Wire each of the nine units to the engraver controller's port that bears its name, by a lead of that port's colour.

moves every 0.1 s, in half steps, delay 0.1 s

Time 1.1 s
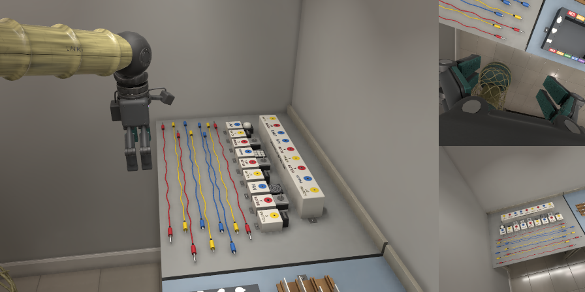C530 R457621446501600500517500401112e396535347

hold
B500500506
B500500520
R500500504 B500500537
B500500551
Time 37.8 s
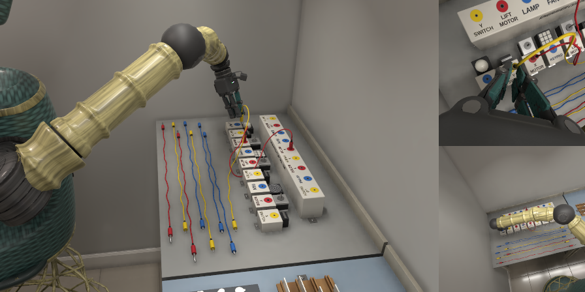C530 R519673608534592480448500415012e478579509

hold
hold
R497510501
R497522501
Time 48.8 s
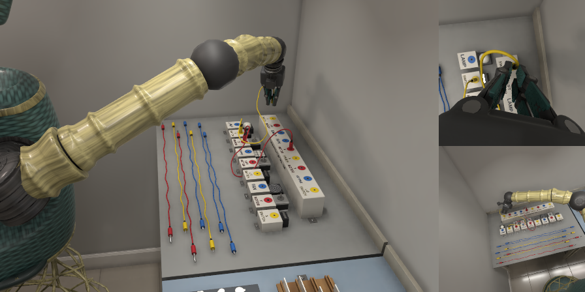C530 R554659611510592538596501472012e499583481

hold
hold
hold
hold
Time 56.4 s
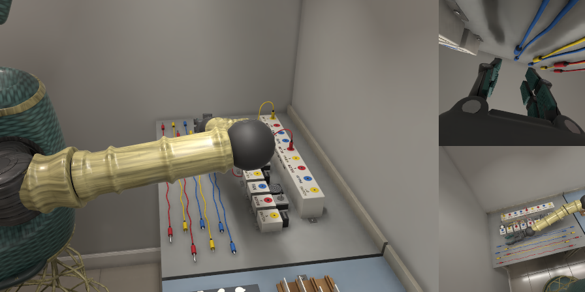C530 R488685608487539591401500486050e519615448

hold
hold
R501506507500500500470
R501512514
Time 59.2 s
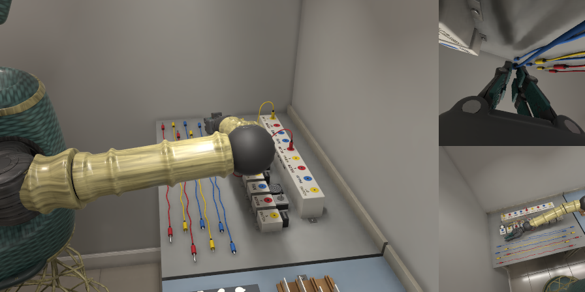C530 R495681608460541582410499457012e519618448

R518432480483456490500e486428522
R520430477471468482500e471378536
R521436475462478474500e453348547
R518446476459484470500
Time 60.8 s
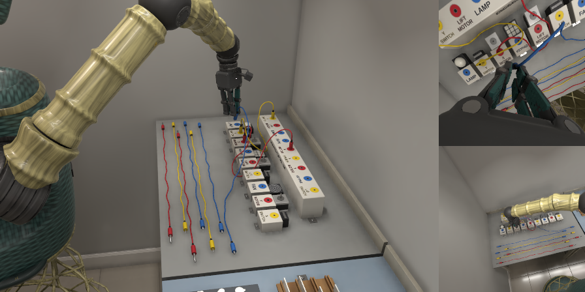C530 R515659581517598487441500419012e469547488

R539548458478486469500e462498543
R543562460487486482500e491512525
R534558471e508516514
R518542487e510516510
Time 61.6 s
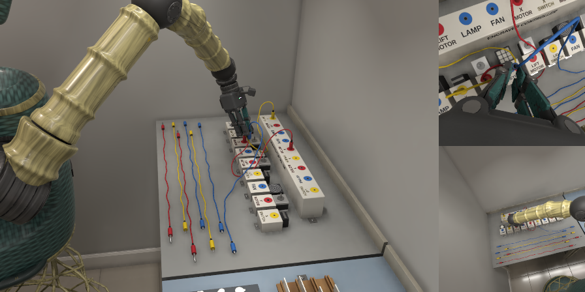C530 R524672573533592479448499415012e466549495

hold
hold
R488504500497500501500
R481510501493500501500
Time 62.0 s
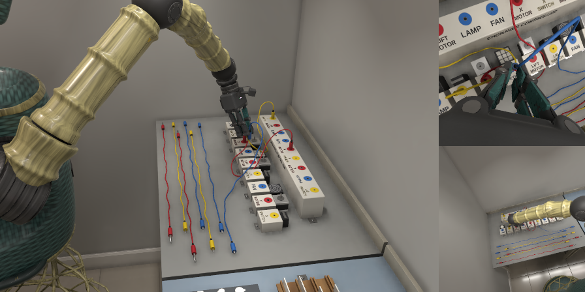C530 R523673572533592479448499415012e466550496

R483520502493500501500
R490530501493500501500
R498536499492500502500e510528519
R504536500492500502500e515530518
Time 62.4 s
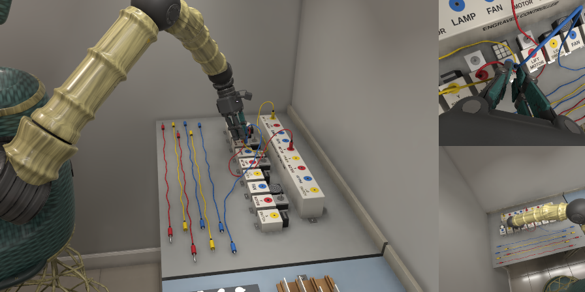C530 R521680573532591472448492415012e465554501

R513526501
R518514501
R512506500
hold
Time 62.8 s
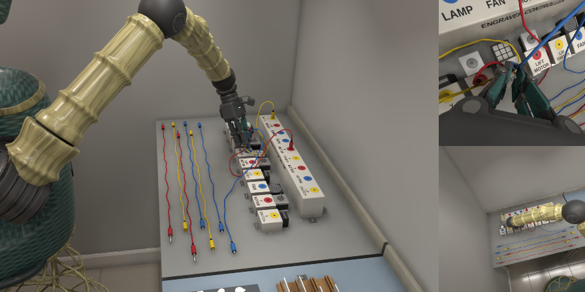C530 R524683573531591471448491415012e468557502

R500504500
R500510500
R500516500
R500520500
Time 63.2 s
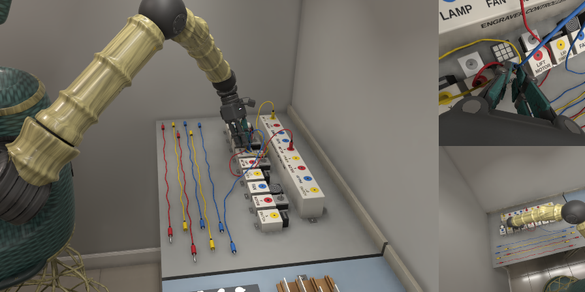C530 R524684573532590471448491415012e468558503

R498528499
R500530500
R498530499
hold
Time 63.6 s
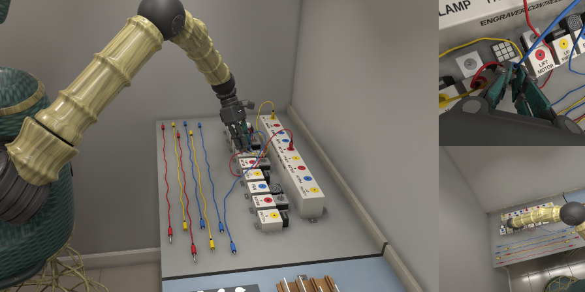C530 R524686573533590471448492415012e467559505

hold
R499518497
R501508498
R501500498e515502485
R499498497
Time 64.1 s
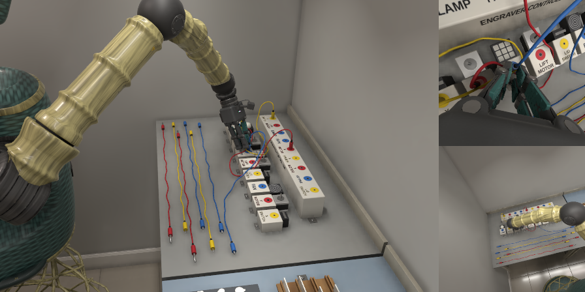C530 R524686573532590471448492415012e468559504

R498498499
hold
hold
R498498499499500502512
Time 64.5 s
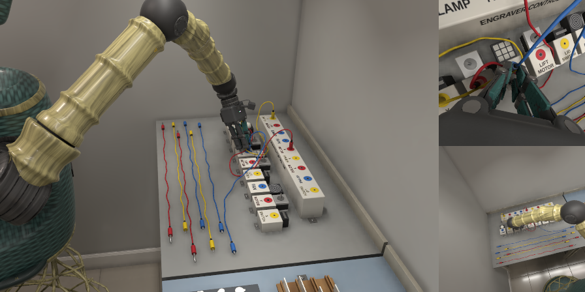C530 R524686573532591472448492415013e468559503

hold
hold
hold
R500492500
R500478500
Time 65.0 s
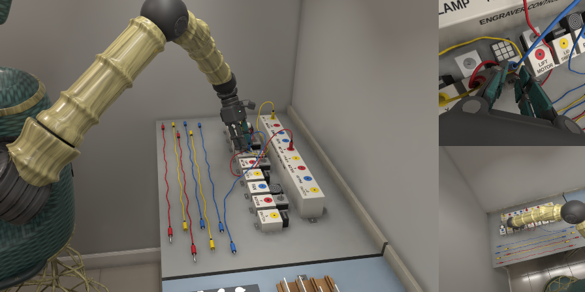C530 R524686573531591471448491415024e468559503

R499452493
R497424480500498500500e487452461
R494412465503488504500e496438429
R491422451508472514500e517438395
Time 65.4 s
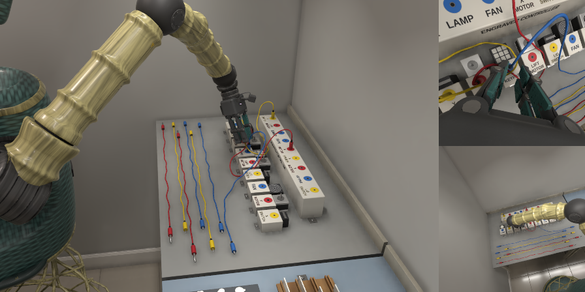C530 R524674570531591472450491414024e467549494

R490442444511460522500e535450375
R492460445510456524500e550472372
R492472448507456524500e560494376
R494476449505456528500
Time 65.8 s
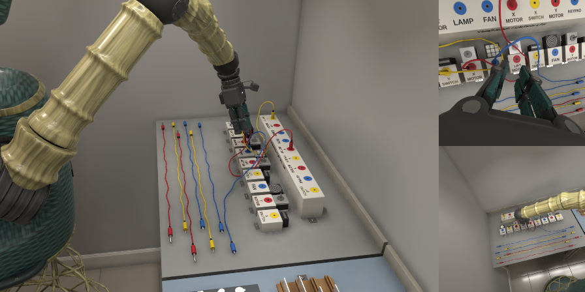C530 R521661557522597489483492402024e476542467

R495480447504456530500
R495482442502456529500
R496484441498456529500
R495484440495456529500e549542415
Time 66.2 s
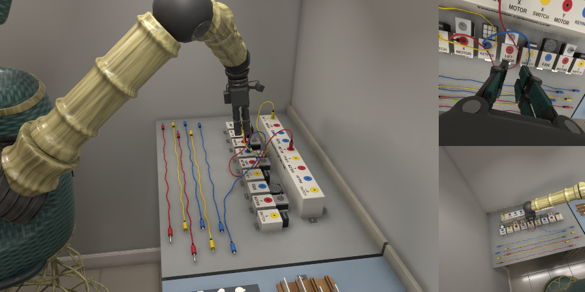C530 R520657546506600494513494401024e488547444

R497488436492458530500e546546425
R498490433491458529500
R496492434489456528500
R494494433487456527500
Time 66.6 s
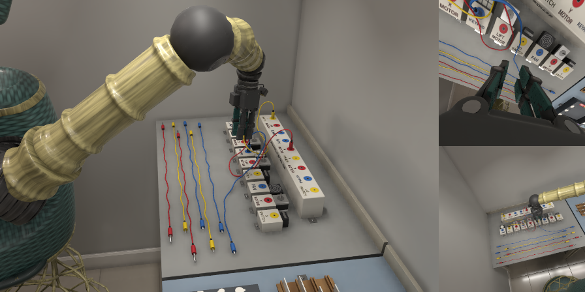C530 R520654532488599488546495411024e496555430

R495496431484456525500e520530472
R496500429482456524500e516526479
R494504428478456522500e511518488
R492504427478456520500e510514494
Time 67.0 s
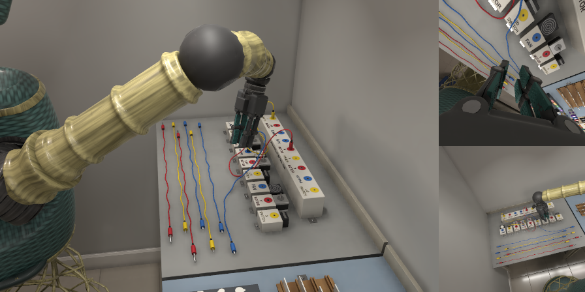C530 R519653517478593472573497432024e499560424

R491506429476456519500e506510497
R494510428474456518500e505506503
R493514430472456514526e501502507
R492516432471456511500e487480520
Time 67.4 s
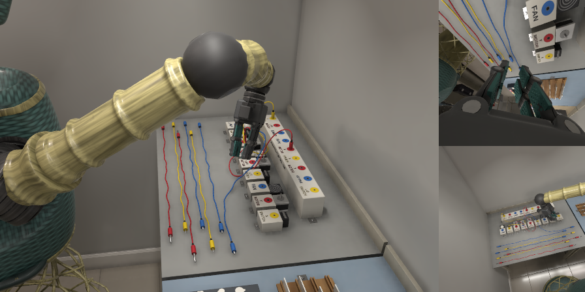C530 R518655501479583449592498460024e500561423

R490518432470456509500e469454540
R489518434469456506500e457438556
R489524434469458503500e452438570
R487532429465462501500e467460564
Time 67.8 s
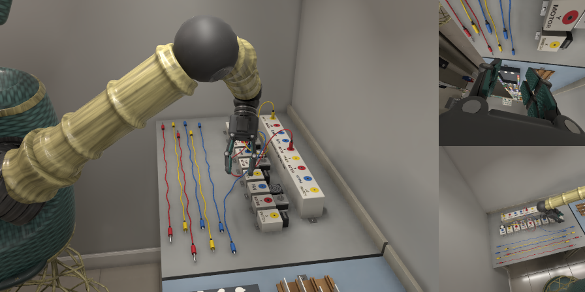C530 R516659486495569428600499492050e492550433

R486544422462468499500e490492554
R485564416460476498500e510520556
R485578423465486497500e508526580
R487586440474494497500e509530592
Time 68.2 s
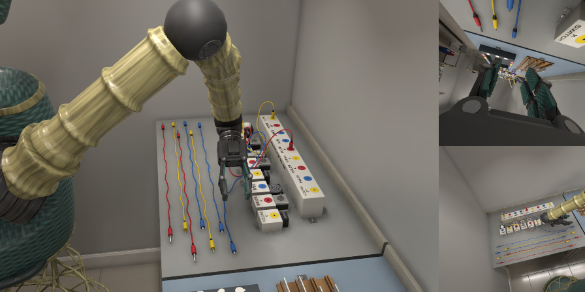C530 R513671468512547413599500513050e492552446

R491576463486498497500
R496556482
R499534493
R498514499500500500500
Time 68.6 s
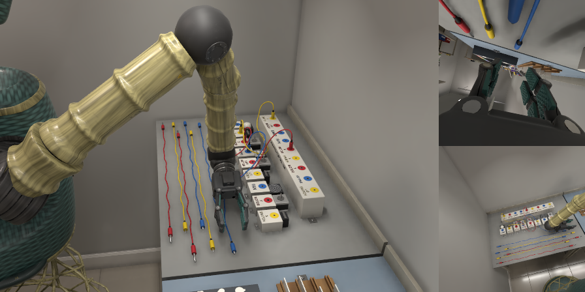C530 R512686461514539409599499515050e495559456

hold
hold
hold
R500508496500500500470
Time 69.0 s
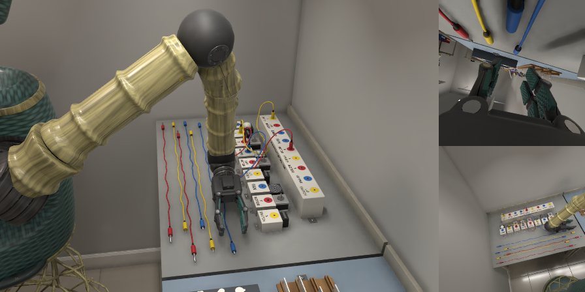C530 R512686461514539409599500515050e495559456

R498518492
R498530492e515524502
R498536495502498501500
R499528497
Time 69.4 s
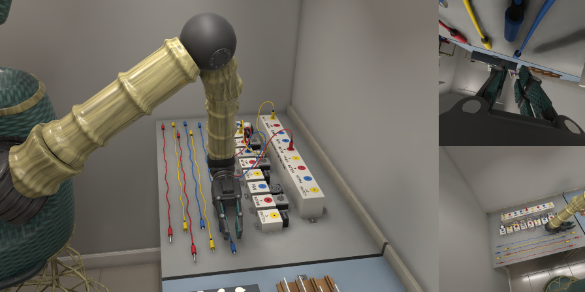C530 R511691460514539409599500515020e497563457

R497516501
R499512502
R500510500500500500480
hold
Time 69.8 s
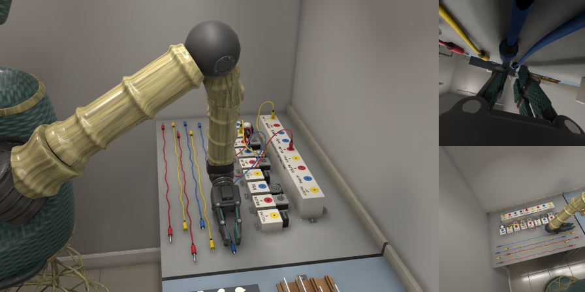C530 R511695460514539409599500516020e498565458

hold
hold
R500502500
R502490501
R503472502503500499500e490478481
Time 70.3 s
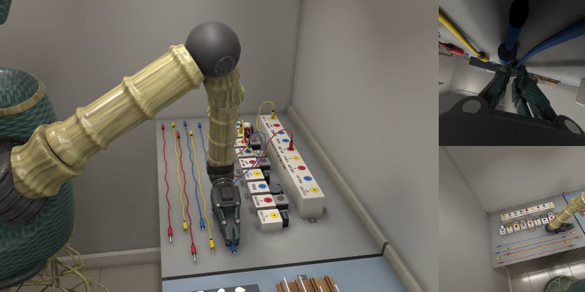C530 R511695460514539409599500516012e498565458

R508440507509502500500e479452456
R517418511519502504500e468430425
R527410517532502504500e464424388
R535412519543504505500e462436362
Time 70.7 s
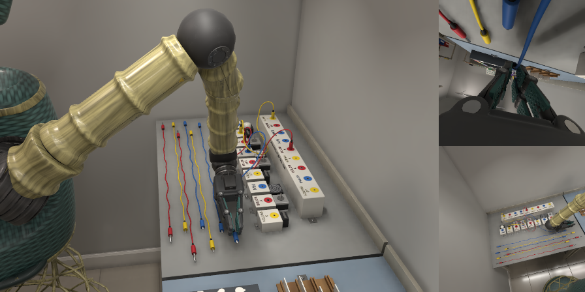C530 R515679463513552416599499515012e492551442

R539418524549508507500e467456358
R544426529549510507500e474476366
R548434533548512504500e483494383
R550440537549514502500e488506395
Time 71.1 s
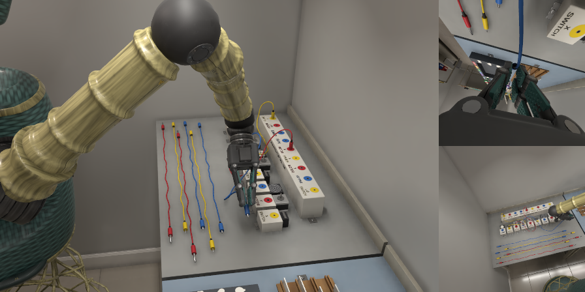C530 R523664468506577436600500509012e486545413

R553448541549514502500e494516408
R555452545548514499500e501526420
R560462549549516498500e507532430
R560470552549514498500e509538439
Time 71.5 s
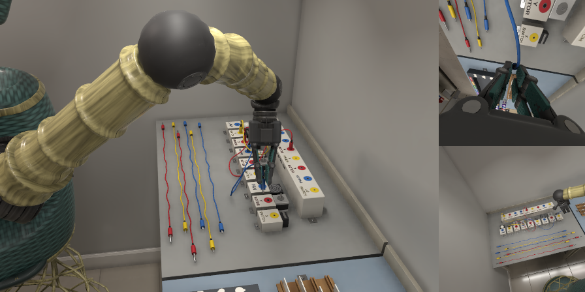C530 R535652477500595468600500498012e486550396

R560478552549514495500e512542445
R559486554550514493500e515546449
R559496554550514493500e517548452
R559506554550516493500e520552456
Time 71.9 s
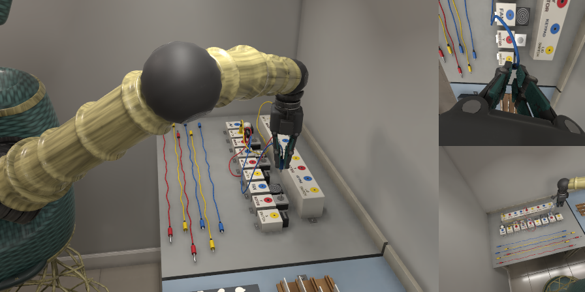C530 R550647490501600509599500486012e489559385

R563518560549518491500e524554470
R567532565543518489500e529552489
R565550559527516492500e537544520
R557562550514512496500
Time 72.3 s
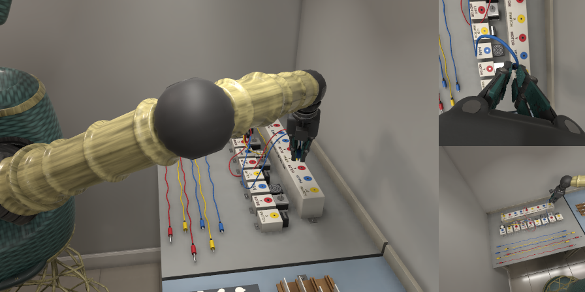C530 R562651501509593535597500475012e496570384

R537556532
R519540515
R504522505
hold
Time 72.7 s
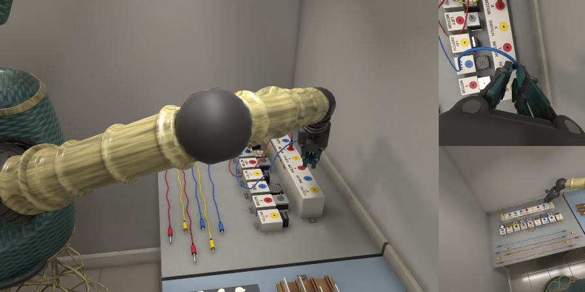C530 R570661506511592538596500471012e500573389

hold
hold
hold
hold
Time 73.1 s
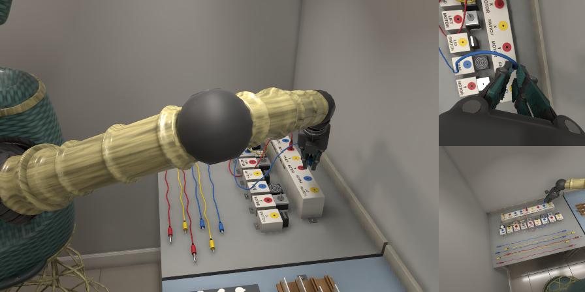C530 R570661507511592538596500471012e500573389

R497514501
R497528501
R499538502499500502500
R500540500
